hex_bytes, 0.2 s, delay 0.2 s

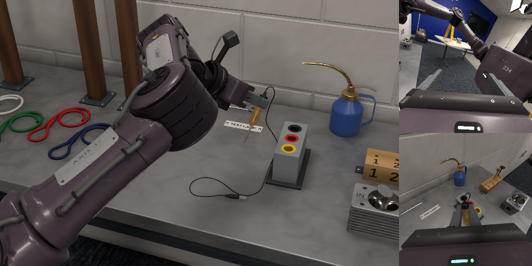R 113 592 953, 73 59 34, 51 -13 -85, 16. L -441 507 815, 65 11 -75, -70 -29 -65, 110. Camera 782, -1 58 82, 100 2 0

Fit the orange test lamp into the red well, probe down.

8758728DA7F69F6891FFF800800800800800800000
